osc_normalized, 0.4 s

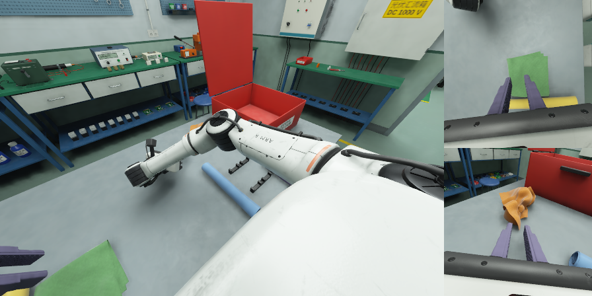R 625 -260 839, 45 -79 -42, -87 -50 0, 28. L 399 163 971, 14 -17 -98, -99 -2 -13, 30. Base. Head -42 42. Camera 132 -56 1308, 55 -50 -67, -67 -74 0

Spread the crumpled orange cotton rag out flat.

[0.015, -0.024, -0.012, 0.000, 0.000, 0.000, 0.57, 0.000, 0.000, 0.000, 0.000, 0.000, 0.000, 0.53, 0.000, 0.000, 0.000, 0.000, 0.000]
